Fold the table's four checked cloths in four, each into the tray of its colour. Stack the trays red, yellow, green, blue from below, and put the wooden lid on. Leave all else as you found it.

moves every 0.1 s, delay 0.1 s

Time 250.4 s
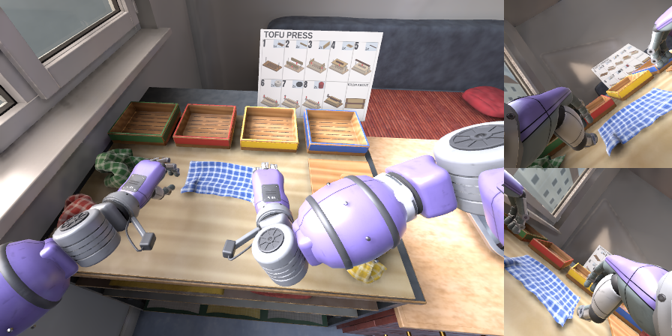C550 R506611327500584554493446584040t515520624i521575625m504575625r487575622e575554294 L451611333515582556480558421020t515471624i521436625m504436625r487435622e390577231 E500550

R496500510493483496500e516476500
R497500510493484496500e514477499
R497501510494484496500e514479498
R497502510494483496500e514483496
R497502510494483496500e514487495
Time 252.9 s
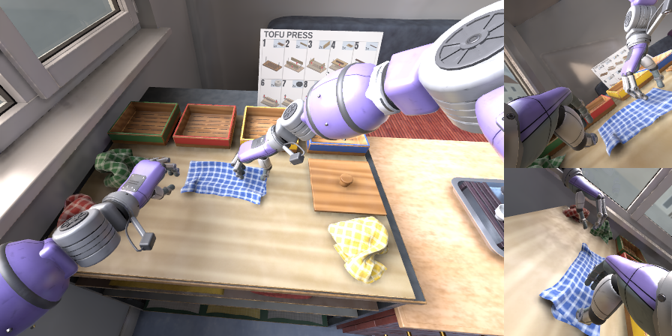C550 R501624346499600500401499516046t515517624i521577625m504577625r487577622e559527302 L451611333515582556480558421020t515471624i521436625m504436625r487435622e390577231 E500550

hold
R499502500
R499505500
R499506500e501508500
R500506500e502508500
R500506500e501507500
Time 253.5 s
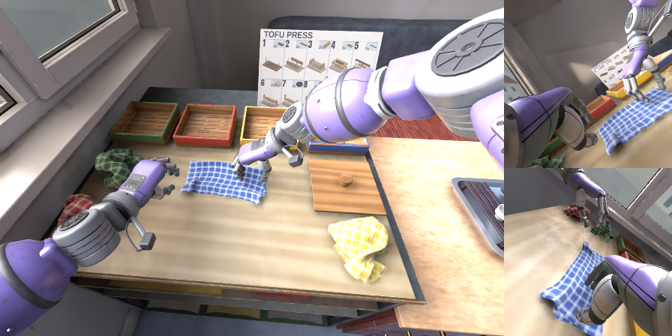C550 R501626346499600500401499516046t515517624i521577625m504577625r487577622e559529302 L451611333515582556480558421020t515471624i521436625m504436625r487435622e390577231 E500550

R500507499e502506499
R499505500e501507500
R499505500e502506499
R500506500e502507499
R500507500e501507499
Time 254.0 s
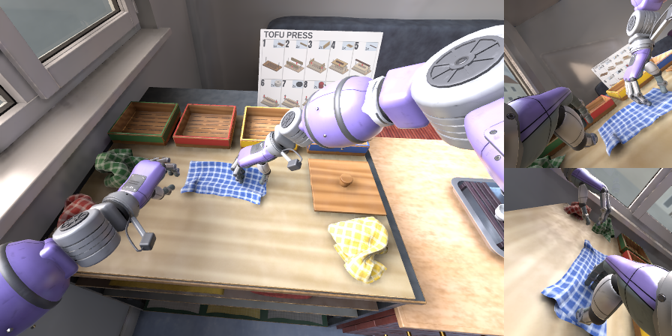C550 R501629346499600500401499516046t515517624i521577625m504577625r487577622e560532302 L451611333515582556480558421020t515471624i521436625m504436625r487435622e390577231 E500550

R500500500
hold
hold
hold
hold
Rt500500501
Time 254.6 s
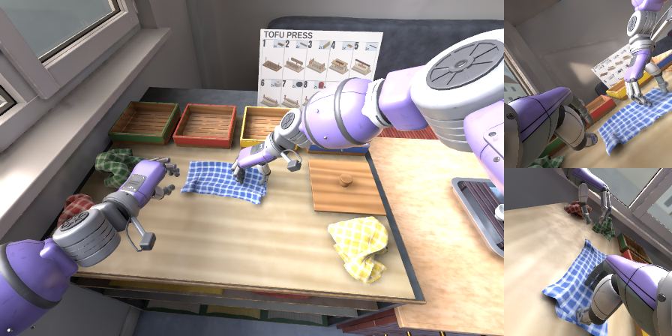C550 R501629346499600500401500517046t515517624i521577625m504577625r487577622e560533302 L451611333515582556480558421020t515471624i521436625m504436625r487435622e390577231 E500550

hold
R500501500
R500502500
R500503500
Rt500502500r500499500
Rt500506500i500496501m500496501r500495500
hold
Ri500496500m500495500r500495500
Rt500506500i500494500m500494500r500494500
